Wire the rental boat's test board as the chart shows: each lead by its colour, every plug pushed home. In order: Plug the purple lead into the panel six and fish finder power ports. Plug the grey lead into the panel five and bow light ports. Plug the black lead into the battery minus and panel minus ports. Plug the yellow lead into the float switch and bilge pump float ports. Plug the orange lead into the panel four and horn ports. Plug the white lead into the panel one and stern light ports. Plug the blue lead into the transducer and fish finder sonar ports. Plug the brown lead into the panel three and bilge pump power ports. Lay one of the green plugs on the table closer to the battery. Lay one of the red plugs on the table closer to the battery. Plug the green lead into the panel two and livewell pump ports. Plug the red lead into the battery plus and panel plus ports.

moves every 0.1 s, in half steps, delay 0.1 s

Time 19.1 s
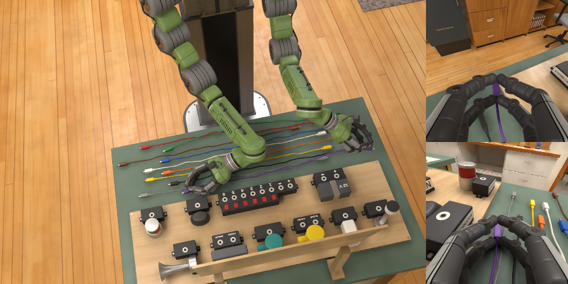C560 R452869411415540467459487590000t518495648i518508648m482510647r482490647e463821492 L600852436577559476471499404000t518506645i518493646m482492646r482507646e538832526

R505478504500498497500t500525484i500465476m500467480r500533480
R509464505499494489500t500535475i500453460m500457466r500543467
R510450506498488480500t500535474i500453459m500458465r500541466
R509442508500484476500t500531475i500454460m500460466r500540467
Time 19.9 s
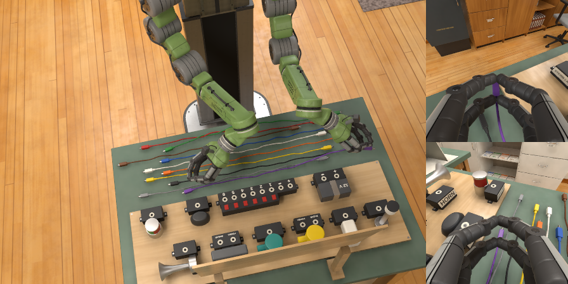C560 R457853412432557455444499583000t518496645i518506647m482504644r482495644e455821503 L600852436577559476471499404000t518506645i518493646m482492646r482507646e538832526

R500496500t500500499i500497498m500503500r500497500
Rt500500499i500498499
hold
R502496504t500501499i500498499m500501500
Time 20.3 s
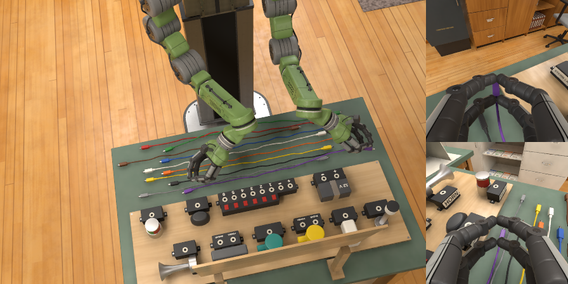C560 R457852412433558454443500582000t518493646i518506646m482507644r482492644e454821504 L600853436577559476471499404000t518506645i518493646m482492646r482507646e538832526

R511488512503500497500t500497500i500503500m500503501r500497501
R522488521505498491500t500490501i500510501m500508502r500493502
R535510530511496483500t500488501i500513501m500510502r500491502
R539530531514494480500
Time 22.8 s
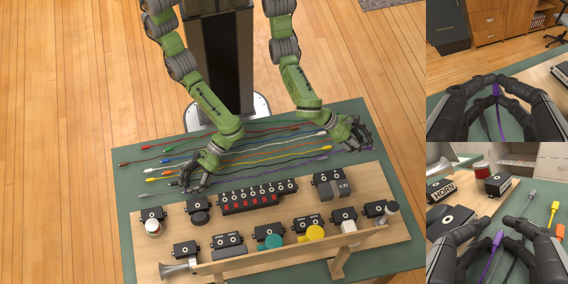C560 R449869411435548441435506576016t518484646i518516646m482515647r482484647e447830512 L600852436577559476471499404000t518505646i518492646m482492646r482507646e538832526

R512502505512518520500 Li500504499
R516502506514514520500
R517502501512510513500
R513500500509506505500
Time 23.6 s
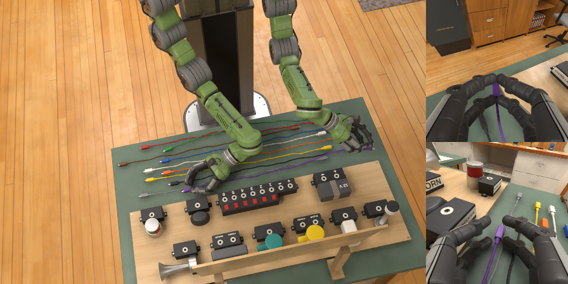C560 R453869412419541458449487585016t518484646i518516646m482515647r482484647e458825499 L600852436577559476471499404000t518505646i518493646m482492646r482507646e538832526

hold
Rt500503500i500497500m500496500r500505500
Rt500504500i500496500m500495500r500506500
Rm500495500
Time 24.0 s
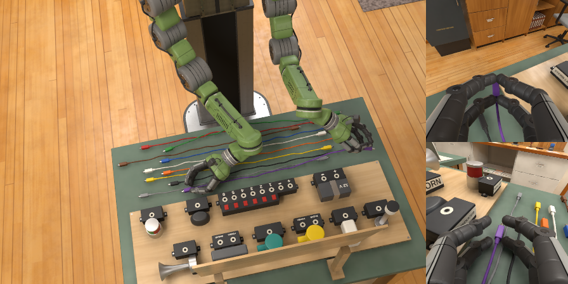C560 R453869412419541458449486585013t518486646i518515646m482514647r482486647e459825498 L600853436577559476471499404000t518505646i518493646m482492646r482507646e538832526

Rt500504501i500496501m500495500r500506500
Rt500504501i500496501m500494500r500506500
Rt500505500i500495500m500494499r500506499
Rt500506499i500494499m500498499r500501499
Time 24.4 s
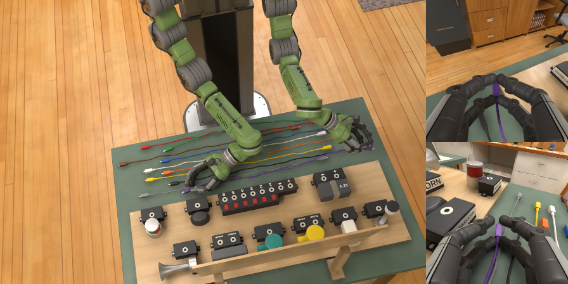C560 R453869412419541458449486585004t518491647i518510647m482510648r482491648e459825498 L600852436577559476471499404000t518505646i518493646m482492646r482507646e538832526

Rt500506500i500494500
Rt500505500i500495500
Rt500506499i500494499
R500496503t500504498i500494497m500495498r500505498
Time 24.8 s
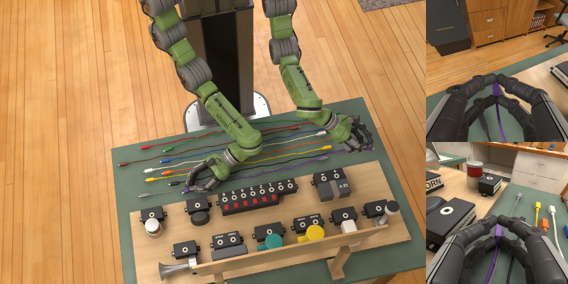C560 R453869412419541458449486585000t518495648i518508648m482510647r482491647e459825498 L600852436577559476471499404000t518505646i518493646m482492646r482507646e538832526

R503488503t500514493i500479489m500481491r500520491
R505478504500498497500t500525484i500464475m500465478r500535478
R506462505502494488500t500535474i500452459m500454463r500546462
R508450506501488480500t500534474i500453459m500454462r500546462
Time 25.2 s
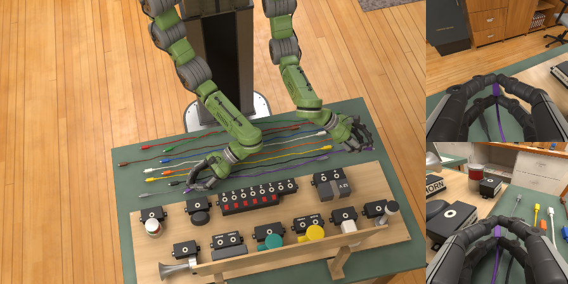C560 R454866412420542457447487584000t518497647i518506647m482508646r482493646e458825499 L600853436577559476471499404000t518505646i518493646m482492646r482507646e538832526

R509442508500484476500r500546461
R509444508500484476500
R506452505501488480500
R503466503500490484500e485488514 Le500502497
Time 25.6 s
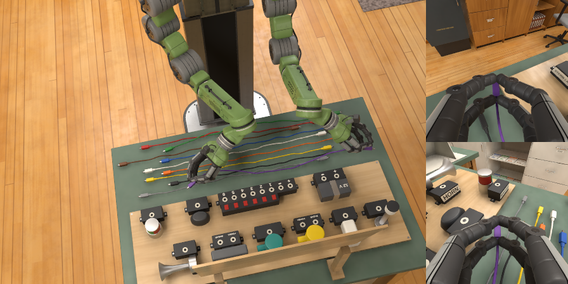C560 R456855413434555449437497577000t518498646i518506647m482508647r482493647e452824507 L600852436577559476471499404000t518505646i518493646m482492646r482507646e538832526

R502482501
hold
R499500502500500500500
hold
hold
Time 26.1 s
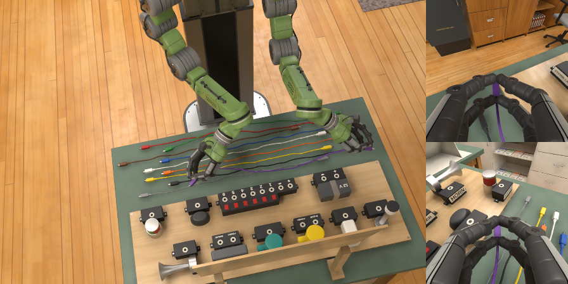C560 R457852413439559447434500575000t518498646i518506647m482508647r482493647e450823509 L600853436577559476471499404000t518505646i518493646m482492646r482507646e538832525

hold
R493484499498504496500 L490484499497496503500
R484466497498510490500 L478468495494492508500
R477450490497516485500 L464448487491486513500
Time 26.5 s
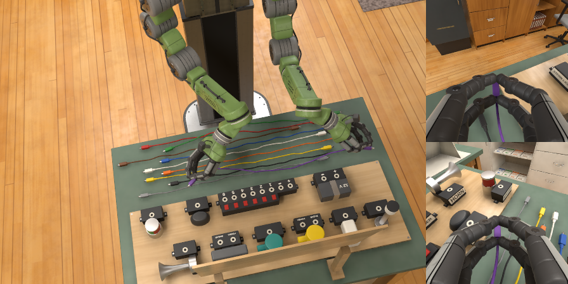C560 R456850413439560448436502577000t518498646i518506647m482508647r482493647e450822509 L598850436577560477473497404000t518506646i518493646m482492646r482507646e538832525

R469440484496520480500 L452436480490480518500
R464432472495526475500 L442430469487474521500
R461428459495532472500 L436430458484470525500
R462436449493534468500 L433434446482468527500
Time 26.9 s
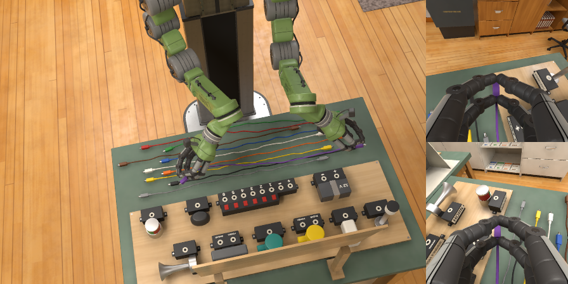C560 R449837408442568456451514586000t518498646i518506647m482508647r482493647e451818503 L588838431572568483489486402000t518506646i518493646m482492646r482507646e538826515

R464444440492534467500 L433442437482466530500
R468456433493536465500 L434454430481464531500t500501499i500503499
R472466428491536464500 L433462424478464531500r500498499
R477474428491536464500 L433474424478464531500
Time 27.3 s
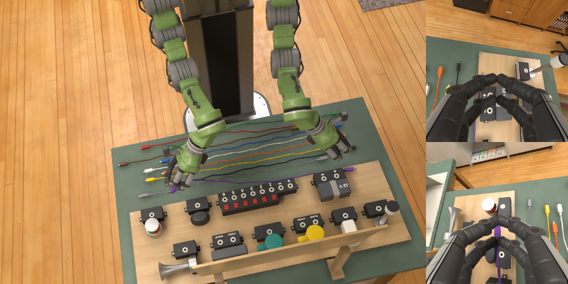C560 R442827394450580467481527594000t518498646i518506647m482508647r482493647e452808486 L573827416559580489519473406000t518507645i518493646m482492645r482506646e536813495

R482482429491536464500 L430482425478464531500t500494496i500510494m500510496r500490495
R488488431490538462500 L429488426477464533500t500481488i500527481m500527484r500473483
R494494437488538461500 L429494429476464535500t500505501i500496501m500502501r500498501
R500498448490538460500m500454461 L425498436476464535500t500507502i500495503m500501502
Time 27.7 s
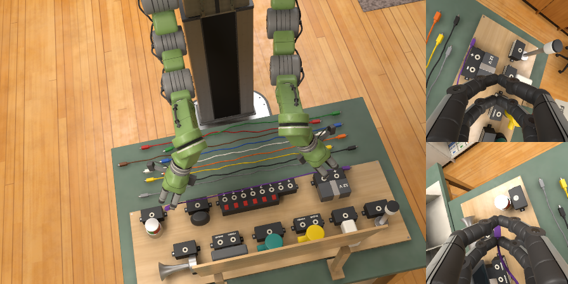C560 R439824379465590474517533593000t518498646i518506647m482508647r482494647e449798468 L558824399542590490551467420000t518506644i518496644m482494645r482505645e533800478

R508500457490540460500 L422500444476464535500t500508502i500494503r500500502
R514502468490540462500 L421502454476462535500t500504501i500498502
R519504477490538462500t500530477i500455463m500456465r500543465 L422504462476462535500i500501500r500498499
R527506487490538460500t500524483i500462472m500462474r500537474 L421506469476462535500m500503499
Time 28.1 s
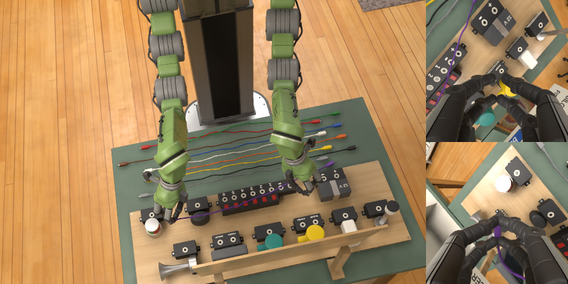C560 R441825369484596476552529580000t518498646i518506647m482508647r482494646e445792457 L540825387523596484578472444007t518513646i518490648m482493647r482507648e531793470

R532508496490540460500t500518488i500470481m500469482r500530482 L420506476476464535500t500492495i500517490m500520489r500480489
R539508504490540460500t500511493i500479488m500478489r500521489 L424508485476464535500t500479487i500533476m500536475r500463474
R539508510490538462500t500505497i500490495m500488495r500511495 L428510491477462533500t500470480i500541464m500545460r500454460
R538508514491534464500t500501498i500497498m500494497r500505497 L437510496478466531500t500476484i500533472m500542465r500458464
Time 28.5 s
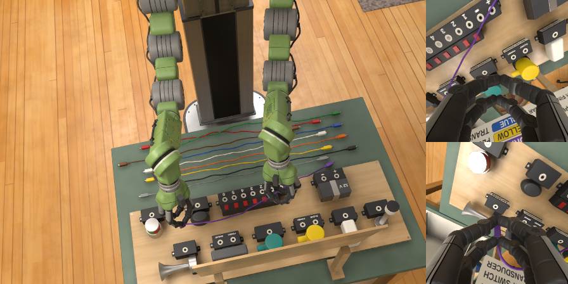C560 R449826368505596471580514559000t518496646i518506647m482508647r482494647e442795457 L522826381506596472595486472000t518509643i518499642m482495646r482504646e527795470

R537506516493530468500t500501498 L448508500479472527500t500483489i500525481m500535474r500465473
R534506516496520480500i500497498 L456508502487482518500t500490494i500517489m500526483r500473482
R530504515498508493500r500506498 L466504503495492509500t500497498i500509495m500517489r500482489
R518502510500502497500t500502499r500506498 L482502503t500503501i500499500m500508495r500492495
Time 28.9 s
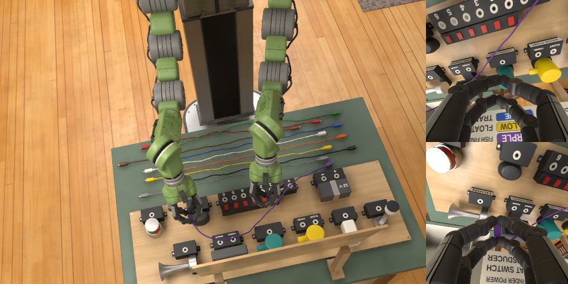C560 R456828370516592465591501542000t518494645i518507646m482508647r482493646e442803462 L511828380497592462600499491000t518510642i518499642m482495646r482504646e524802474

Lt500507502i500493503m500501498r500499498
Li500493503m500501499r500499499
Lt500498499i500503499m500509495r500491495
Lt500481492i500524485m500527482r500473482
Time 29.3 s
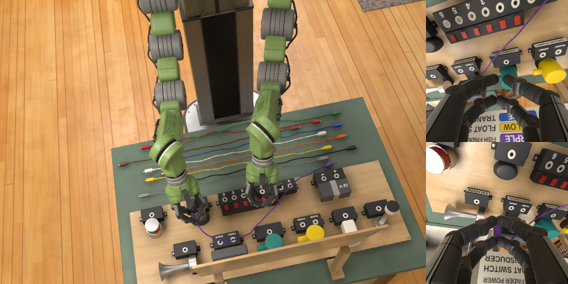C560 R458828371517592465591500542000t518494645i518507646m482508647r482493647e443804462 L509828380496592461600500491006t518516644i518494645m482493645r482506645e523802474

Lt500469482i500538468m500540466r500461465
R503498503 L503496503i500534470m500540465r500461464
L505496504t500480488i500527479m500533474r500468474
R503496503 Lt500487492i500519487m500525482r500476482
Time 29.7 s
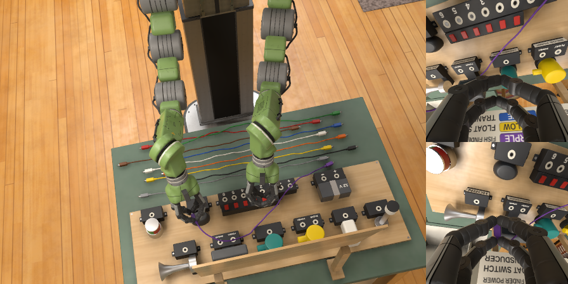C560 R458828371517592465591500542000t518494645i518507646m482508647r482493647e443804462 L510828380496592461600500491000t518509642i518500641m482495643r482504643e523802474

R502496504 Lt500493496i500511493m500517489r500484489
Lt500500499i500502499m500507496r500492496
Lt500507503i500492504m500498502r500501502
Lt500507502i500491504m500497502r500502502
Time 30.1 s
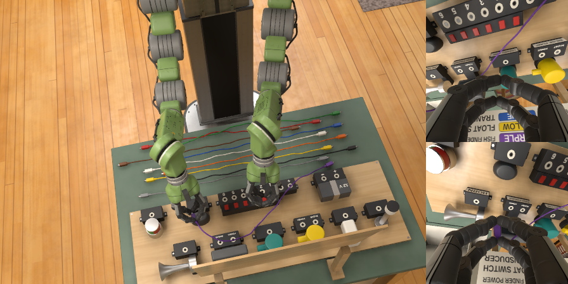C560 R458828371516592465591500542000t518494645i518507646m482508647r482493647e443804462 L510828380496592461600500491000t518512642i518499642m482494643r482505643e524802474

hold
Lt500488494i500516490m500518489r500482488
Lt500473486i500535475m500535474r500465473
Lt500469482i500539467m500539466r500461465
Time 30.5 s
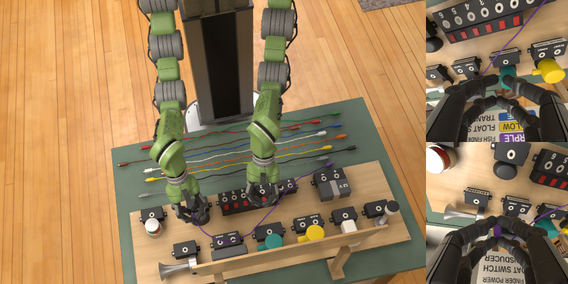C560 R458828371517592465591500542000t518494645i518507646m482508647r482493647e443804462 L510828380496592461600500491000t518511642i518499641m482494643r482505643e524802474

Lt500478487i500529477m500534472r500466472
Lt500484491i500522485m500527481r500474481
Lt500491495i500514492m500519489r500481489
Lt500498499i500505498m500511495r500489495
Lt500505501i500496502m500502500r500498500
Lt500508502i500491504m500498502r500503502
